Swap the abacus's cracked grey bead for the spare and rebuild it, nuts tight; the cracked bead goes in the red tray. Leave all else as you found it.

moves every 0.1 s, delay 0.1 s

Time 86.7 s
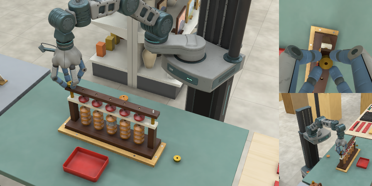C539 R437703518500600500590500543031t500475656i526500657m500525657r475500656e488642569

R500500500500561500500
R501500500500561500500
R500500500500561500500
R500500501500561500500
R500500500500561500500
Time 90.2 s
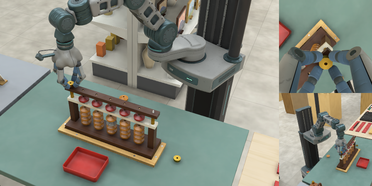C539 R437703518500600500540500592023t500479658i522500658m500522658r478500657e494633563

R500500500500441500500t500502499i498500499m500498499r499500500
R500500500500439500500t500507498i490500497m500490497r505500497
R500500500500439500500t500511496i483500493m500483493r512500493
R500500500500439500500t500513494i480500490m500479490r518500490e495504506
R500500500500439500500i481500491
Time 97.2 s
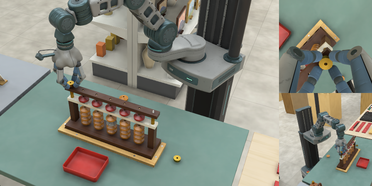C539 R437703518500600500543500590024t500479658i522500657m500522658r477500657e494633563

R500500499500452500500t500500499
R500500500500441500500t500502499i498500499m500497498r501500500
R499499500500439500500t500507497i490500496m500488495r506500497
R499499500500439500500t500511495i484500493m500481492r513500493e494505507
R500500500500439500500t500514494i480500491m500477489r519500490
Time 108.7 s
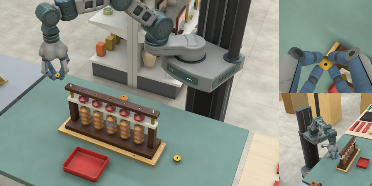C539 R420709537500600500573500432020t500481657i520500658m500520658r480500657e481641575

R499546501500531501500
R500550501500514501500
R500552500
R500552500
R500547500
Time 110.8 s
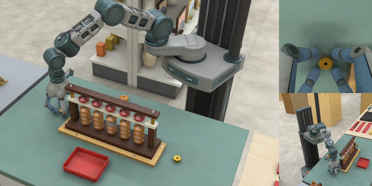C539 R420755537500600500534500406048t500466657i533500658m500534658r467500657e473654571

Ri501500500
R500498500
R500486500
R500471500
R500456500
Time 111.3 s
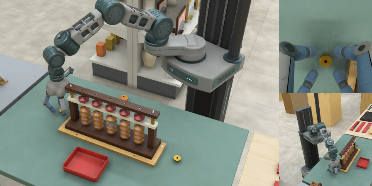C539 R420751537500600500534500406054t500464657i537500657m500537657r463500657e474653571

R500447500
R500442500
R500442500
R502443499
R504444497
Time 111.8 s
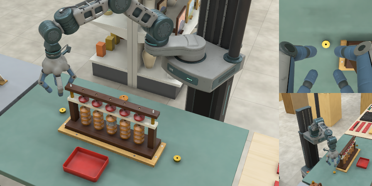C539 R420722538500600500534500406054t500464657i537500657m500537657r463500657e480642574

R511446492
R519450487
R531462480e518488497
R540475473e523487497
R545489471e525486494
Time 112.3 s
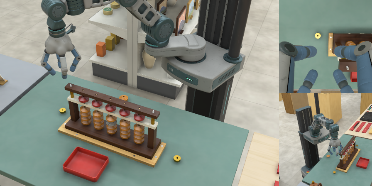C539 R430697531499600500534500406054t500464657i537500657m500537657r463500657e488635573

R548496468
R549500467
R548500469
R548500469
R548500468
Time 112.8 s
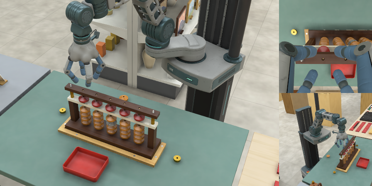C539 R455696514499600500534501406054t500464657i537500657m500537657r463500657e501628569

R548502468
R544506471
R530517480
R515526490
R504526497
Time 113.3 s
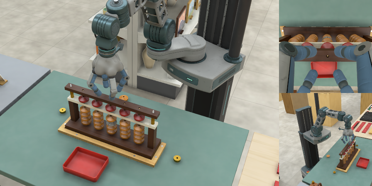C539 R476701500500600501534501406054t500464657i537500657m500537657r463500657e510626563

R501519500
R500510501
hold
hold
R500500500
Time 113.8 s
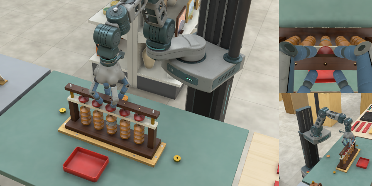C539 R476707500500600500534500406054t500464657i537500657m500537657r463500657e510627562

hold
hold
hold
R500501500
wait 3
Rt500505500i496500500m500495500r504500500
hold
Ri496500500m500495500
Rt500499500i496500500m500499500r504500500
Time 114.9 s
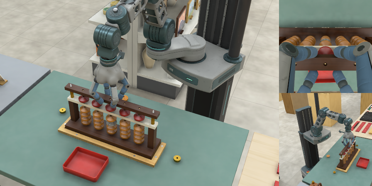C539 R477708500500600500534500406048t500467657i534500657m500534657r466500657e510627562

Rt500499500i496500500r499500500
Rt500504499i496500499m500494498r504500499
Rt500509497i490500496m500488496r510500496
Rt500512496i485500494m500483494r516500494
R500496500
R500489500t500509497r513500495
R500482500
R500479500
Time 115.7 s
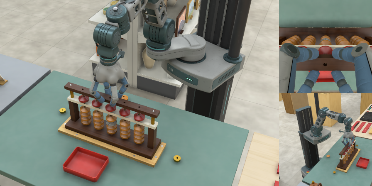C539 R477706500500600500534500406043t500469657i531500657m500531657r469500656e510627562

R500479509
R500481525
R500490539
R500504547
R500521544
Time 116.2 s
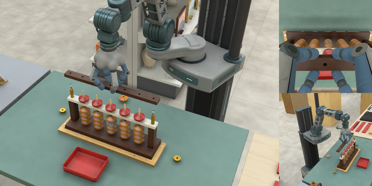C539 R477697509500600500534500406043t500469657i531500657m500531657r469500656e512623571

R500536536
R500545527
R500549521
R500551518
R500551517e488507497
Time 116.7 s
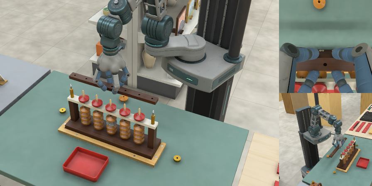C539 R477716526500600500534500406043t500469657i531500657m500531657r469500656e513621582

R500551516
R500551515
R500549511
R501544507
R500535504
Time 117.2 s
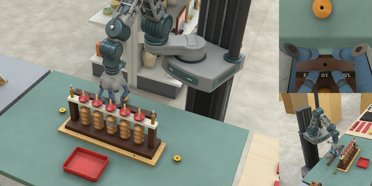C539 R477741534500600500534500406043t500469657i531500657m500531657r469500656e505627576

R500524502
R500514500
hold
hold
hold
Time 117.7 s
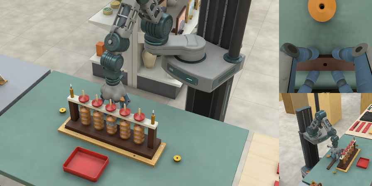C539 R477755535500600500534500406043t500469657i531500657m500531657r469500656e501631570

R500500500t500507498i490501497m501488496r510501497
Rt500502499i497500499m500496499r503500499
Rt500499500i501500500m500501500r499500500
Rt500497500i503500500m500503500r497500500
Rt500497500m500503500r497500500
hold
R500497500i501500500
R500486500r501500500
R500472499
R500457495m500501500r501500500
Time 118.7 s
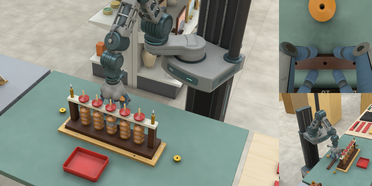C539 R477753535500600500534500406050t500465657i535500657m500535657r465500657e502630572

R500449491t500499500i501500500r499500500
R500446487500500500500m500502500
R500446485i502500500r498500500
R500446483t500499500m500501500
R500446482
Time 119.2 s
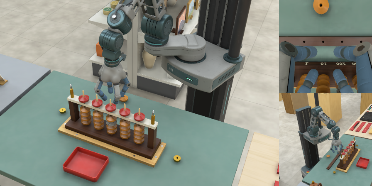C539 R477727530500600500534500406053t500464657i535500657m500536657r465500657e510623581

R500447479r499500501
R500449475
R500457467
R500469458
R500488451
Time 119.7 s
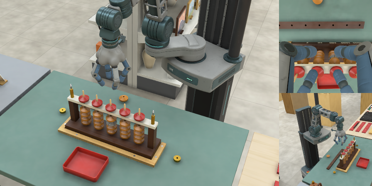C539 R477700518500600500534500406054t500464657i537500657m500536657r463500658e514621579

R500508451
R499531467
R499547487e491512486
R500547499
R500539501
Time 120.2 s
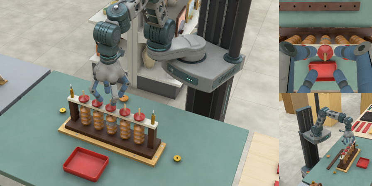C539 R477708499500600501534501406054t500464657i537500657m500536657r463500658e510627562

R500529499
R500520500
R499510501
R500503501
hold
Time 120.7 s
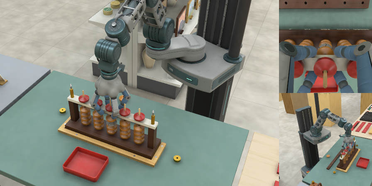C539 R477722500500600500534500406054t500464657i537500657m500536657r463500658e508630559

R500500500
Rt500504500i496500500m500495500r506500500
hold
Ri496500500m500495500
Rt500499500i496500500m500495500
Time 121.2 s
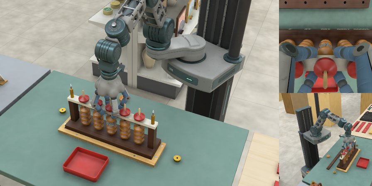C539 R477722500500600500534500406047t500466657i534500657m500533658r467500658e508630559

Rt500502499i497500499m500496498r505500498
Rt500506498i491500497m500491496r511500496
Rt500510497i486500495m500486494r516500494
Rt500510497i485500494m500486494r515500494
R500498500
R500489500m500487495
R500478500
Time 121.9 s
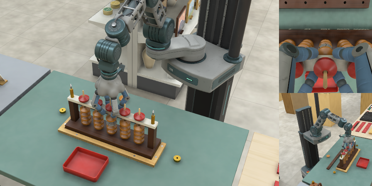C539 R477721500500600500534500406043t500468657i532500657m500530656r470500657e508630559

R500472500
R500471501
R500470500
R501470501
R500469503
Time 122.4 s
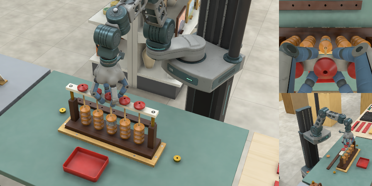C539 R476708500500600500534500406043t500468657i532500657m500530656r470500657e510627562

R500470510
R500479525
R500491540
R500507546
R500520542
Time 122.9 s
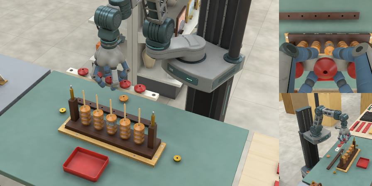C539 R477697512499600500534500406043t500468657i532500657m500530656r470500657e513623572

R500532534
R500539528
R500542523
R500543520
R500545518i486499495r514499495
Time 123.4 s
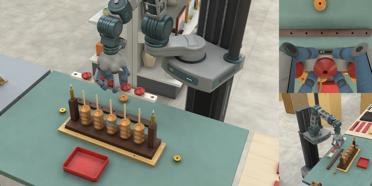C539 R477716528500600500534500406043t500468657i532500657m500530656r470500657e513621583

R500546516i486499495r514499495
R500546513i486499495r514499495
R500544510i486499495m501488496r514499495
R500537506i486498495m501488496r514498495
R500528502i486498495m501488496r514498495e489511490
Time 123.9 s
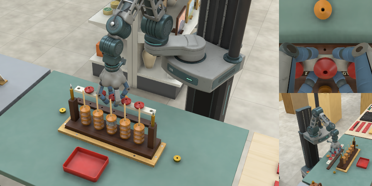C539 R477740535500600500534500406043t500468657i532500657m500530657r470500657e507624579

R500515500i486498495r514498495
Ri486498495r514498495
Ri486498495r514498495
Ri486498495r514498495
R500500501i486498495r514498495
R500507501500499500500i486498495r514498495
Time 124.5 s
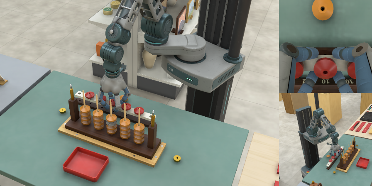C539 R477746535500600500534500406043t500468657i532500657m500530657r470500657e504627576

R500515500i486498494m501487495r514498494
R499517500i486498494m501487495r514498494
R499513500i486498495m501487496r514498494
R500507500i486498495m501487496r514498495
Ri486498495m501487496r514498495
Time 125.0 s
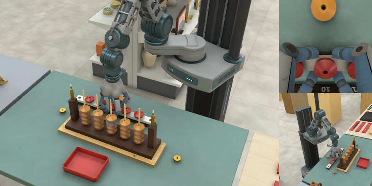C539 R477752536500600500534500406043t500468657i532500657m500530657r470500657e502630572

Ri486498495m501487495r514498494
Ri486498495m501487495r514498494
Rt500507498i490498496m501490496r511498496
Rt500502499i496499499m500497499r503499499
Rt500499500i501500500m500501500r499500500
Rt500497500i503500500m500503500r497500500
hold
Rt500498500m500502500r498500500
hold
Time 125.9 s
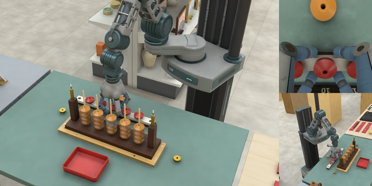C539 R477753535500600500534500406050t500465657i535500657m500534657r466500658e502630572

hold
R500498500t500501500
R500485500
R500470499
R500456494m500502500r497500500
R500448489t500499500i501500500
R501445485m500502500
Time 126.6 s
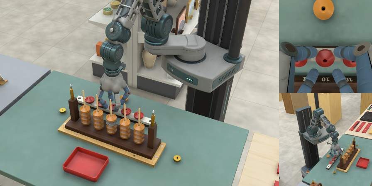C539 R476741534500600500534500406050t500465657i535500657m500534657r466500658e506626578

R501445482
R500446480t500499501
R500447478
R500449473
R500454466
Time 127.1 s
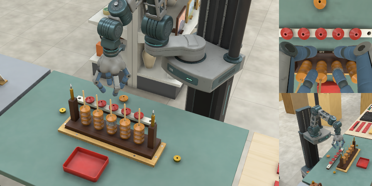C539 R477715526500600500535500406053t500464657i536500657m500536657r463500658e513621582

R500469456
R500487449
R500512456
R500533468
R500548484499501500500
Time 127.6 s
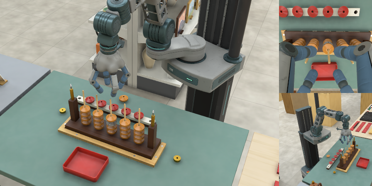C539 R477701504500600501535500406053t500464658i536500657m500536657r463500658e511625566

R500554495
R500550500
R500541501
R500531500
R500521500
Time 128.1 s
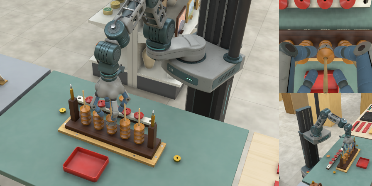C539 R476725500500600500534500406053t500464658i536500657m500536657r463500658e507630558

R500510500
hold
hold
Rt500506500i496500501m500495500r505500500
hold
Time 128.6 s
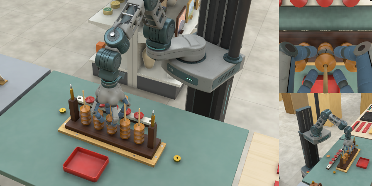C539 R476731500500600500534500406053t500464658i536500657m500536657r463500658e506632556

Rt500506500m500495500r505500500
Rt500506500i495500500m500495500r505500500
Rt500506500i494500500m500495500r505500500
Rt500506500i494500500m500495500r505500500
Rt500500499i497500500m500498500r505500500
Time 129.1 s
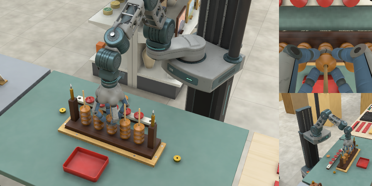C539 R476731500500600500534500406038t500472658i530500658m500529658r471500658e506632556

Rt500503499i497500499r502500500
R500501500t500506497i493500497m500493497r506500497
Rt500510496i488500495m500489495r510500495
R500498500t500511496i486500494m500486494r513500494
R500487500m500487495
R501472500t500509497i489500495m500489496r510500496e503495510
R501458500t500507498i491500497m500491497r508500497
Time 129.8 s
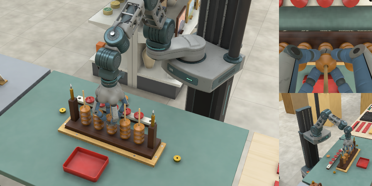C539 R476729500500600500534500406035t500474658i528500658m500528657r473500657e507631557

R500449500t500508497i490500496
R501445499t500509497i489500496m500489496r510500496
R505447499t500510496i487500495m500488495r511500495
R523462496m500487495r512500495
R542479493
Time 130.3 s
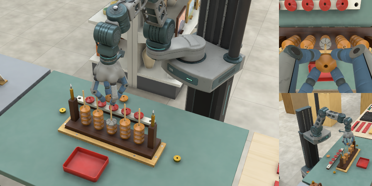C539 R477703500500600499534499406035t500474658i528500658m500528657r473500657e511626563

R553492491
R554498492
R554500492
R555500491
R555500491
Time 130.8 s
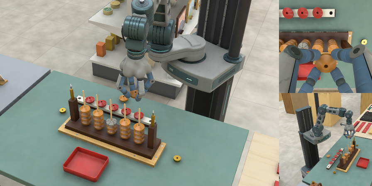C539 R503698495500600499534500406035t500474658i528500658m500528657r473500657e521622565

R554501492
R553504492
R552509492
R548521492
R540532493
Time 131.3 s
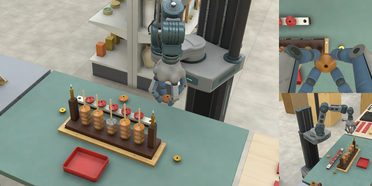C539 R531700491500600500534500406035t500474658i528500658m500528657r473500657e531621562

R529543495
R520549497
R513553499
R509554499e504513478
R506554499e503517476
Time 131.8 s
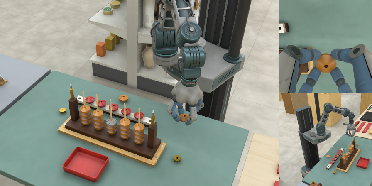C539 R546723488500600500534500406035t500474658i528500658m500528657r473500657e536624552

R503553499
R501549500
R500543500
R499531500
R499520500
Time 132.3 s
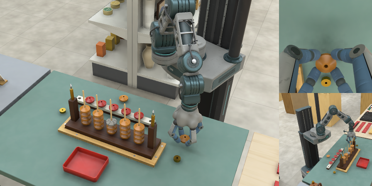C539 R549747488500600500534500406035t500474658i528500658m500528657r473500657e539633539

R500509500
R500503500t500507497i490500496m500491496r508500497
hold
hold
Rt500505499i493500498m500493498r506500498
Rt500502499i498500499m500498499r502500499
